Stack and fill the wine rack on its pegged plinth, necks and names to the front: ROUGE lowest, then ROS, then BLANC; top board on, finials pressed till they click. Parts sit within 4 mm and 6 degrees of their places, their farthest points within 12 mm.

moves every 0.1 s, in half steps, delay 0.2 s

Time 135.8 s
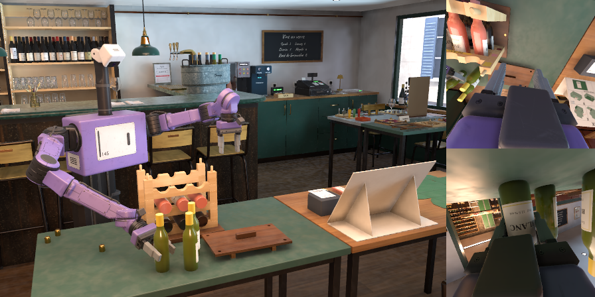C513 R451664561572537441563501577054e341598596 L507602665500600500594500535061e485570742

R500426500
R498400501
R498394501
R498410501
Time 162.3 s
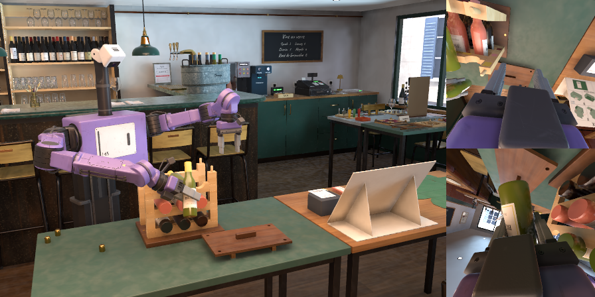C513 R473626602578558523443553563054e347578597 L507602664500600500594500535061e485570742

R473416557413446518500e511382539
R470432572416442521500
R466448583419440522500
R465462593421438525500
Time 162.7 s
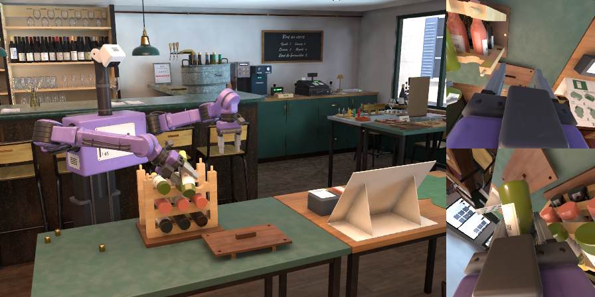C513 R470613609569571512428567518054e349560602 L507602664500600500594500535061e485570742

R462470601424436528500
R461474603428432531500
R460476606430430534500
R459476607433428537500
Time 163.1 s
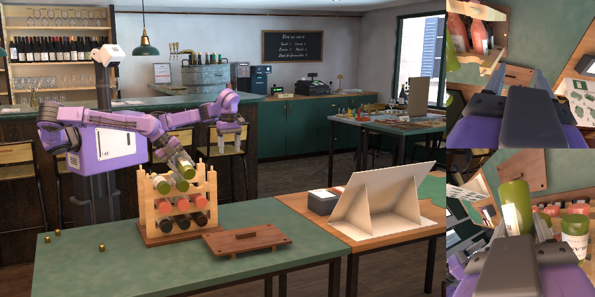C513 R465607622558582501423555468054e352548609 L507602664500600500594500535061e485570742

R459474604438428537500
R464476595447432537500
R468478582455440535500
R476486562467454528500
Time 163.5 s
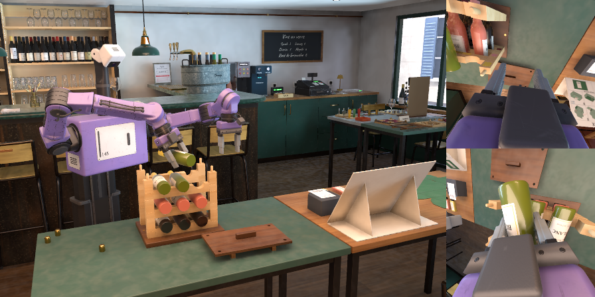C513 R459604637544589490435524428054e356539620 L507602665500600500594500535061e485570742

R484492540479470520500
R491496522
R496496509496492505500
hold
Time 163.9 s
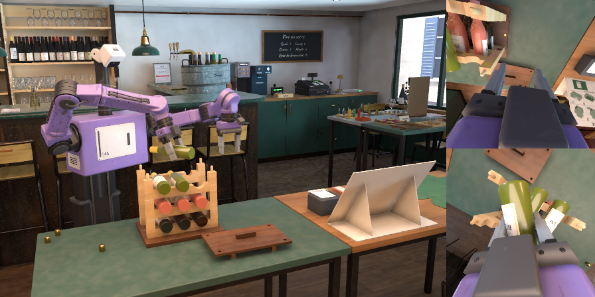C513 R455602646534592483452502412054e360535626 L507602665500600500594500535061e485570742

hold
hold
hold
B500500502
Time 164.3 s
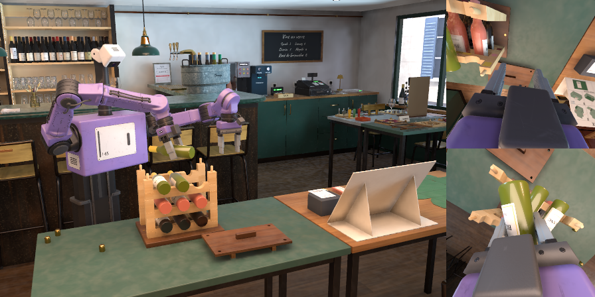C513 R455602647534593483454500411054e360535626 L507602665500600500594500535061e485570742

R498498501 B500500508
B501500516
B502500526
R500498504 L502500504 B502500535
R502498504 L503500505 B502500543
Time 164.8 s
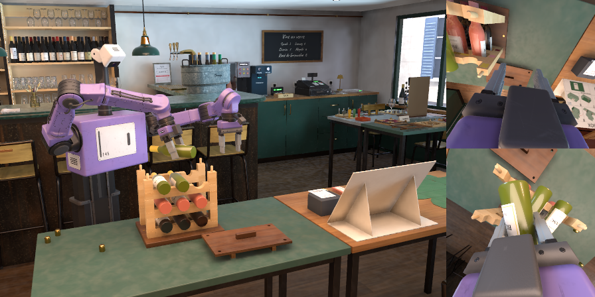C513 R458602650534593485458501409054e364535626 L509602670501600500592499539061e484570747

B503500551
R500496504 B503500559
B503500565
L499500503 B503500571
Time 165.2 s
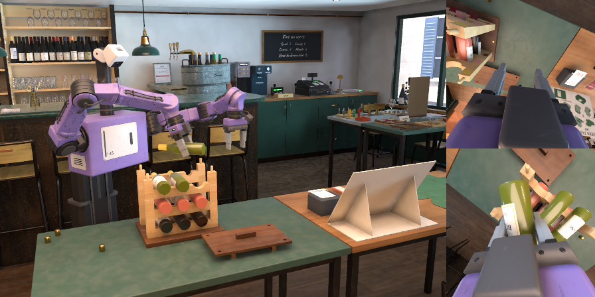C513 R468602664536593489471500404054e378535627 L516602691500600500586500551061e480570763

B504500577
B504500581
B504500585
L499498503 B504501587
